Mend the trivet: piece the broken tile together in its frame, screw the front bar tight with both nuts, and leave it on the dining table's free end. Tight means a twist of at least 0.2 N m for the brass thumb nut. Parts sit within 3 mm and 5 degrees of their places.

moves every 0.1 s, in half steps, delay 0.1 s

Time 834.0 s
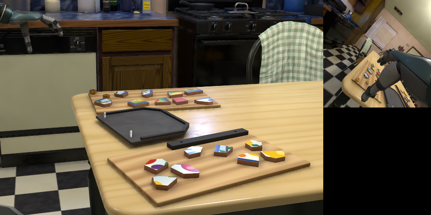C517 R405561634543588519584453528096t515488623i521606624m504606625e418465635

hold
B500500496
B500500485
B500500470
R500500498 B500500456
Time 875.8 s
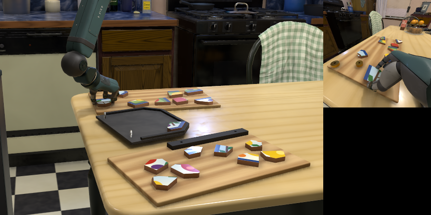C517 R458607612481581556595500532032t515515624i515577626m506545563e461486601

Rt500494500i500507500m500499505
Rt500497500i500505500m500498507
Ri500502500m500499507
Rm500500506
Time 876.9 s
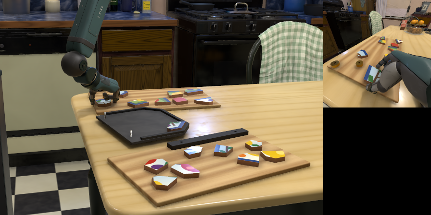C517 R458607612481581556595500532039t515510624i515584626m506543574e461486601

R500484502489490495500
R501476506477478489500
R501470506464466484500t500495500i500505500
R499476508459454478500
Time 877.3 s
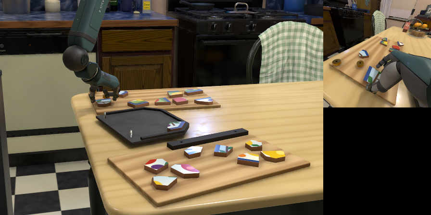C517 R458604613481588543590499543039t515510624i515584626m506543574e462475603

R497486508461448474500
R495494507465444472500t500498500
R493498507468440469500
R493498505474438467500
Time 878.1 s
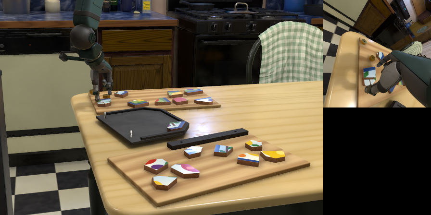C517 R458602613516599496527499596047t515504624i515589626m506543574e456465608

R490502497495446458500
R492502497498460466500
R496502498500476478500
R498502498501488490500
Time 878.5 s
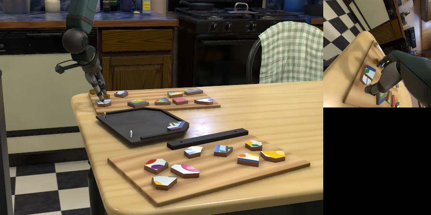C517 R457602613543590503493500600047t515504624i515589626m506543574e453469609

hold
hold
R500500500500500500500
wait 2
R500504498
R500510498500498498500
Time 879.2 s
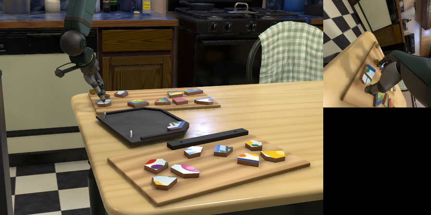C517 R457602613546589505490500599047t515504624i515589626m506543574e452470609

R500520498
R500526498500498498500i500502500
R500522500502498498500t500505500i500497500m500500499
R500514500t500502500i500498500m500500501
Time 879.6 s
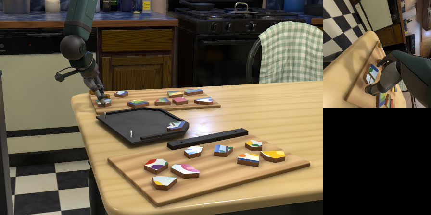C517 R457606612547588505488500599047t515504624i515590626m506543574e452475609

R500506500500500500500t500504500i500497500m500500499
Rt500499500i500501500m500500501
Ri500500499
Rt500504500i500497500
Rt500504500i500496500
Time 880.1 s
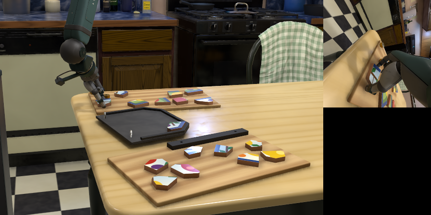C517 R457607612547588506488500599043t515507624i515587625m506543575e452476609

Rt500504500i500495500
Rt500504500i500496500m500500499
Ri500499500
Rt500502500i500497500
Rt501507500i501491500m500500498
Rt501512499i501486499m500500497
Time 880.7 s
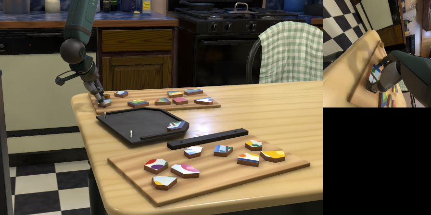C517 R457607612547588506488500599037t515511625i515582626m506544573e452476609

Rm500500497
Rt501514498i501486498m500500497
Rm500500497
Rm500500497
Rm500500497
hold
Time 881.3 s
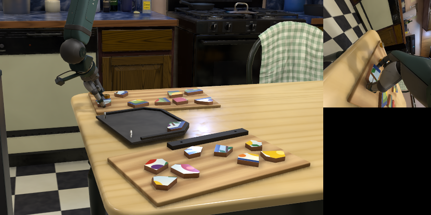C517 R457607612547588506488500599035t515512624i515581625m506544567e452476609

R500500500500504504500t500514499m500500497
R502498500499512510500
R506498501499526524500
R506496503500540534500m500501498
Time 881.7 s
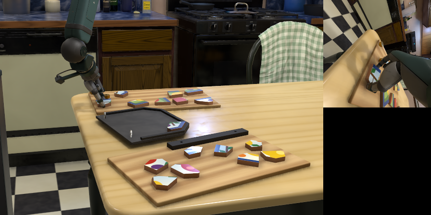C517 R457607612539592501498500600035t515512624i515580625m506544565e453474608

R506496501502546538500
R506496501506544534500
R504496500504530522500
R504490500503516510500
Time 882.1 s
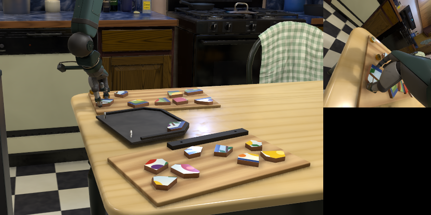C517 R457607613516599496527500596036t514512624i515581625m506545563e456469608

R504470498500506504500
R505452493500506502500
R518448482500512504500
R535456468503522506500
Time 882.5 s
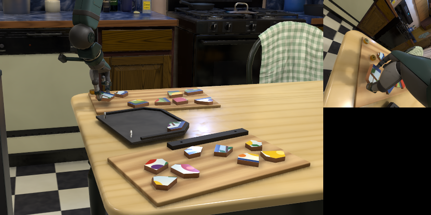C517 R459599611513599495534500594036t514512624i515581625m506545563e459461607

R556474447503536508500
R576490427505546507500
R587498416505552507500
R592500409505554506500
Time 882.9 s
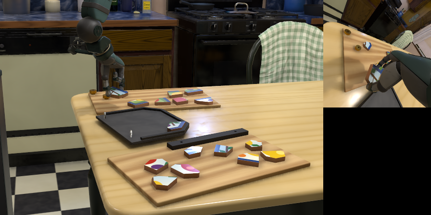C517 R473595597506600496561500579036t514512624i515581625m506545563e474458595

R596500407507556505500
R598500404507556505500
R596500405506554503500t502514499
R592502405506550503500
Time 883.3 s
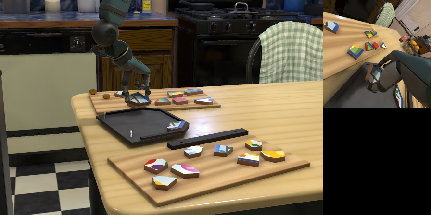C517 R492595579500600500588500548036t515512624i515581625m506545563e491458574

R579508417506544503500
R565512430506538501500
R545510453506526499500
R525506471504514500500
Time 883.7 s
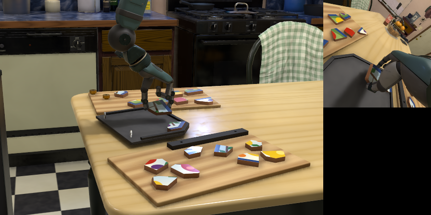C517 R506597565499600505597500523036t516512624i515581625m506545563e497459558

R511504487500506500500
R503502494500502500500
R502500498
hold
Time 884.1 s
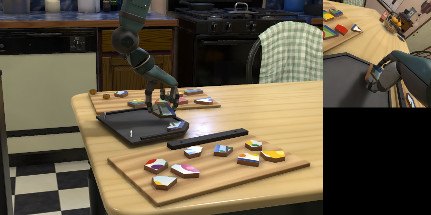C517 R507598563499600506598500520036t516512624i515581625m506545563e498459556

hold
R500500500
R500504500500502500500
R500512500502502500500
R500520500502502500500
R500526500
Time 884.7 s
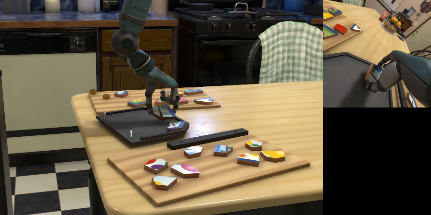C517 R507600563499600507598500518036t516512624i515581625m506545563e498462556

R500528500
R500524500
R500516498t500511499i500490499
R498510498t500504500i500497500
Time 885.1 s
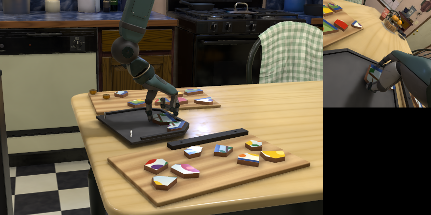C517 R507605563499600507598500518036t516512624i515580625m506545563e498466556

Rt500499500i500501500
Rt500497500i501503500
Rt500496500i500504500
Ri500503500
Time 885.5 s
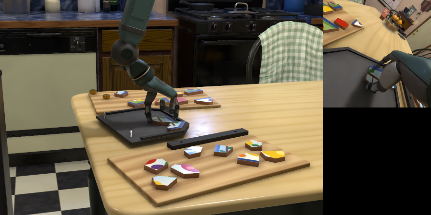C517 R507606563499600507598500518040t516509624i515584625m506545563e498467556

Ri500502500m500499504
Rm500500506
Rm500500506
Rt499500500m500500506
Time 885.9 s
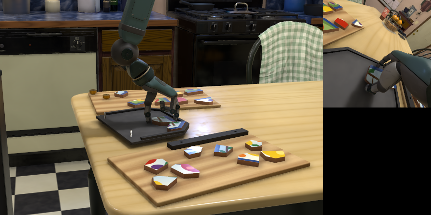C517 R507606563499600507598500518043t516507625i515586625m506544569e498467556

Rm500499505
hold
R502498500m500500502
R502490500
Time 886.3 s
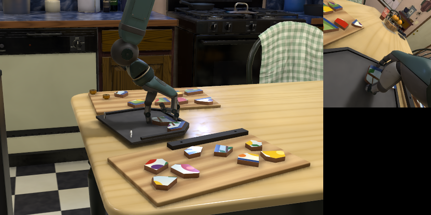C517 R507606563499600507598500518042t515507625i515586625m506543574e498467556

R500482500502502500500
R496480498506504495500
R494482499509506489500
R492488497514510480500
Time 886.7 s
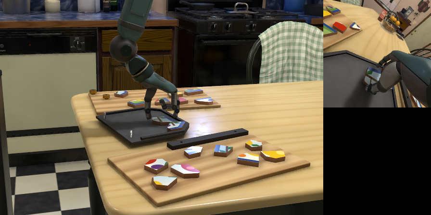C517 R507602563503599510599495515043t515507625i515586625m506544574e498465556

R490492497517512474500
R492502497514508480500
R496512498507504491500
R500516498
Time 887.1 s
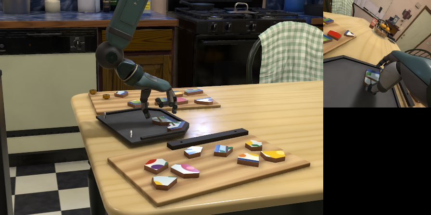C517 R506602563517597519598482508043t515507625i515586625m506544574e497473555

R500514500500500498500
hold
R500502500
hold
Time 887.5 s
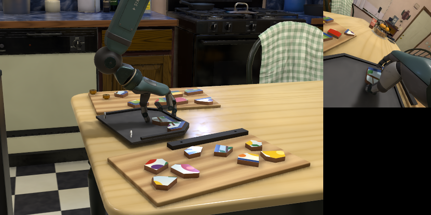C517 R506604563517597519598481508043t515507625i515586625m506544574e497475555

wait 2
R502500498
R504500498500502500500
R506500497
R507500495500502500500
R508500497
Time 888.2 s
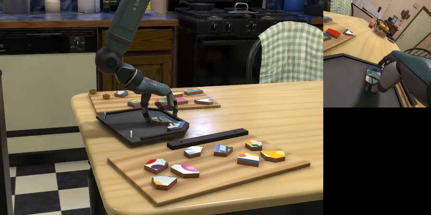C517 R507604563518597519598481507043t515507625i515586625m506544574e497475554

R510500499
R514500500
R520500500500502500500
R522500500
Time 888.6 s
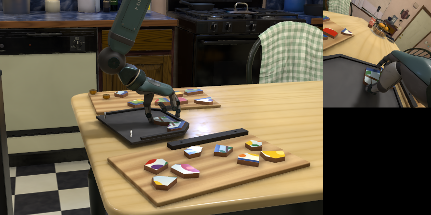C517 R510604562518597518598481507043t515507625i515586625m506544574e498474553

R522500500
R516500500
R510500501
R506500499
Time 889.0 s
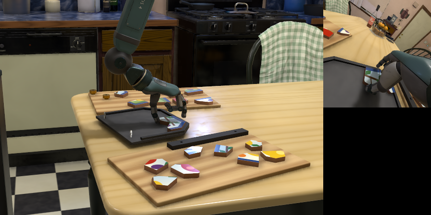C517 R514604563518597518598481506043t515507625i515586625m506544574e498473553

hold
hold
hold
hold
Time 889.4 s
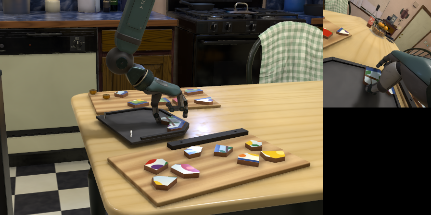C517 R514604563518597518598481506043t515507625i515586625m506544574e498473553

R500492500
R500482500
R502472496500502502500
R507468489500504502500t500504500i500495500
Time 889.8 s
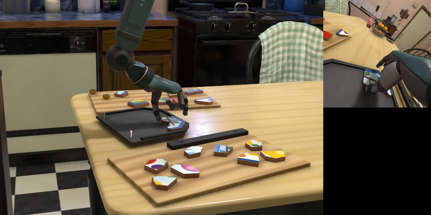C517 R514600562518597518598481505043t515507625i515586625m506544574e498470553

R519476470500510504500
R532488448501516508500t500504500i500495500
R546496424499524510500t500503500i500497500
R558498405499528510500t500503500
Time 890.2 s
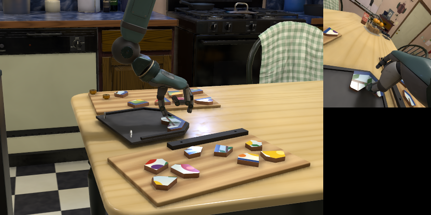C517 R521597552515598516599486494035t515511625i515580625m506544574e501463544

R564498392501530508500t501500500i500498500
R566500388501530508500t500504500i500494500m500500499
R566500386501528510500t500502500i500498500m499500500
R564502388501526510500i500502500m500500501
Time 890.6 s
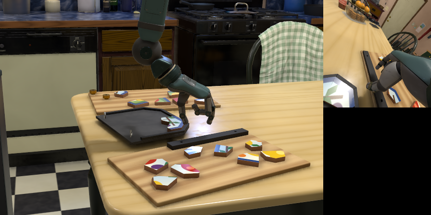C517 R535597530511598514596493472030t515514625i515576625m506544574e501460526

R557506401501522510500m500500501
R545508418501518508500
R530508444501512506500
R515506468500506504500
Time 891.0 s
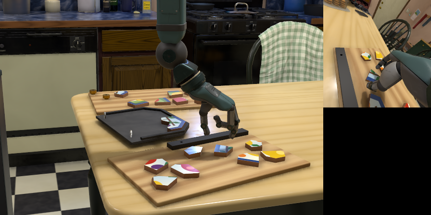C517 R545599513507599515592499460032t515515625i515579625m506544575e500460516

R504504485
hold
hold
hold
hold
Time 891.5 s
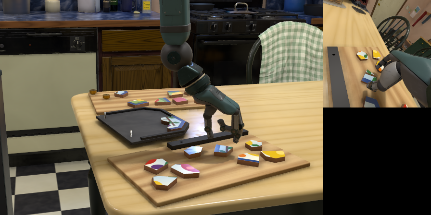C517 R545599511507599515591500459032t515515625i515579625m506544575e499461515

R500502500
R500506500
R500516498
R500526498
R500530500
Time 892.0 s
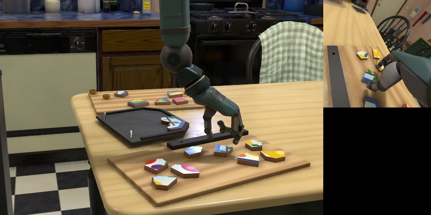C517 R545602511507599515591500459032t515515625i515579625m506544575e499464515

R500530500t500501500i500499500
R500520500t500505500i500495500m500500499
R500510498t500501500i500499500
Rt500506499i500495499
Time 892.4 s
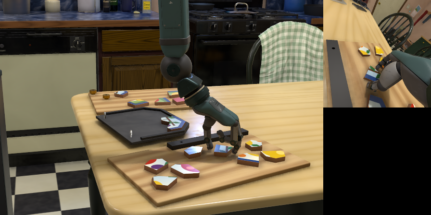C517 R545607511507599515591500459028t515517625i515576625m506544574e499469515

R500502500t500499500i500501500
Rt500504500i500496500m500500501
Rt500504500
Ri500496500
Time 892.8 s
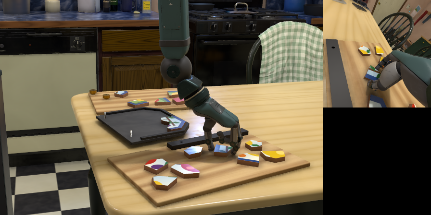C517 R545607511507599515591500459024t515520624i515574625m506543574e499469515

Rt500504500i500496500
Rt500501500i500499500
Rt500505499i500495499m500500498
Rt501509498i501491498m500500497
Rt500509498m500500497
Rt500509498i501490498m500500497
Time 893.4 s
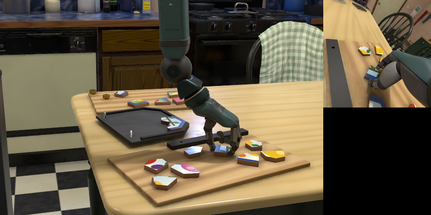C517 R545607511507599515591500459019t516523624i515571625m506544572e499469515

Rt500509498m500500497
Rm500500497
Rt501510498i501490498m500500497
Ri501489498m500500497
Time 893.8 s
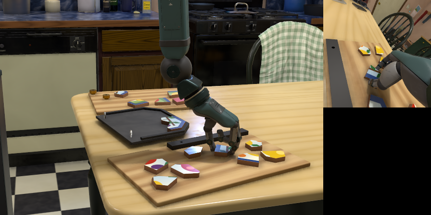C517 R545607511507599515591500459019t515523624i515571625m506544568e499469515

R500498500m500500497
R500492500t501511498m500500497
R498482500
R498462502496496502500i502489498m500501498
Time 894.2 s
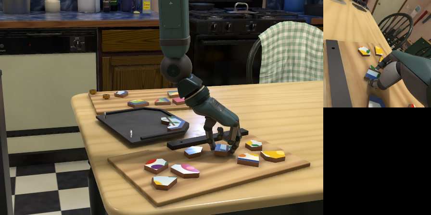C517 R545606511507599515591500459019t515523624i515571625m506544564e499467515

R499440506493486507500i502488498
R496432517484470518500t501512498m500501499
R491438527477454527500i501487497
R484460540473440529500
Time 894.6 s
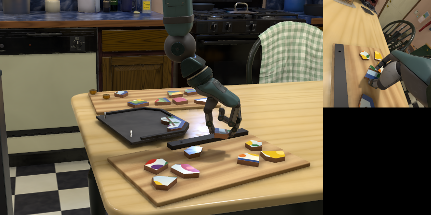C517 R543593514494600504597507479020t515523624i516571625m506545563e500452517

R480480551473432531500
R476494555475428531500
R474498555477426529500
R470502556479424529500
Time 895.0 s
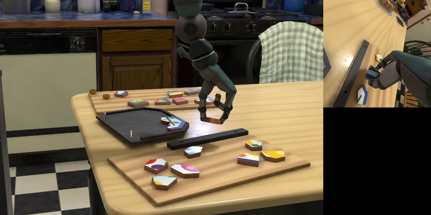C517 R538590523477595476592529526020t515523624i515570625m506545563e500447526

R470502556481424528500
R470502556483422528500
R468502556485420526500
R464502554487420526500
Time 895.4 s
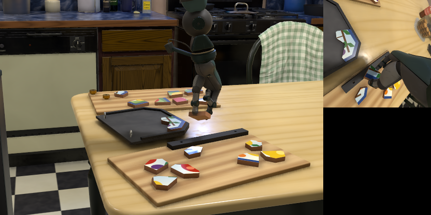C517 R531590534481585451556550566020t515523624i515570625m506545563e500447537

R464502552491420527500
R465502550493420527500
R465500548495420527500
R465500546497420527500
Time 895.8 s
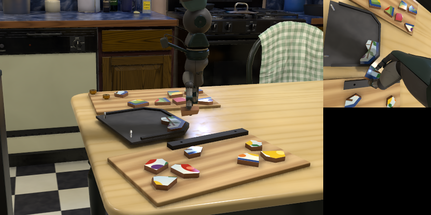C517 R524590544498580440500560580020t515523624i515571625m506545563e499448547

R465500546499420526500
R465500544501420528500
R465498542503422528500
R466498540505422530500
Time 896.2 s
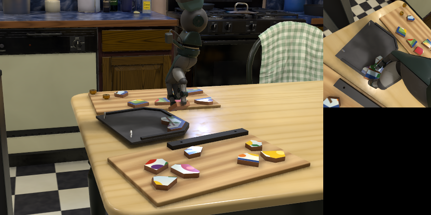C517 R517590554517582445444554563020t515523624i515571625m506545563e497450558

R468498540508424531500
R470498540510426531500
R470498540512426533500
R470502540514428535500
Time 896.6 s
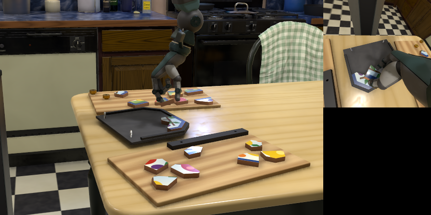C517 R510590564523590463409533523020t515523624i515570625m506545563e494453566

R474506539514430537500
R480518533516436536500
R483532526518444536500
R490532517515458528500t500513497i502488497
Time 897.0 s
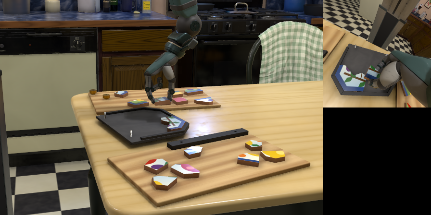C517 R505594572511598483402507479020t515523624i515570625m506545563e492462572

R495524509510474519500
R498512502505488507500
hold
hold
